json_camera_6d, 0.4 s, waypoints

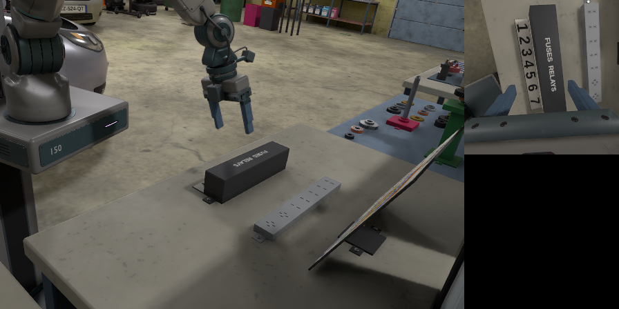R 3 -70 933, 19 88 44, 73 17 -66, 88. Camera 493, 12 -89 -44
{"arm": {"position": [0.003, -0.070, 0.933], "rotation": [0.655, -0.445, 0.611, 0.732, 0.172, -0.659], "gripper": 0.088}}

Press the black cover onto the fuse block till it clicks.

{"arm": {"position": [-0.008, -0.077, 0.929], "rotation": [0.661, -0.422, 0.620, 0.725, 0.149, -0.672], "gripper": 0.091}}
